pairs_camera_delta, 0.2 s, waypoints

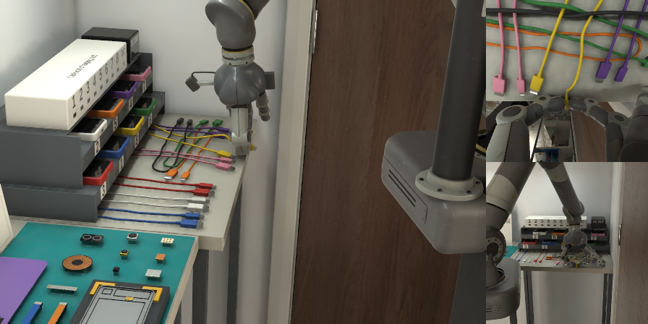R 5 -30 1502, 7 89 44, 10 -45 89, 4, tips 0 -15 158, 30 125 157, 0 12 160, -30 124 157. Base. Camera 1415, 4 -92 -39

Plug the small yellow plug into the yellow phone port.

grip=-4 thumb thumb_x=+0 thumb_y=+3 thumb_z=-3 index index_x=+0 index_y=-2 index_z=+2 middle middle_x=+0 middle_y=-8 middle_z=-5 ring ring_x=+0 ring_y=-4 ring_z=+3 | base forward=+0 left=+0 turn_left=+0.0
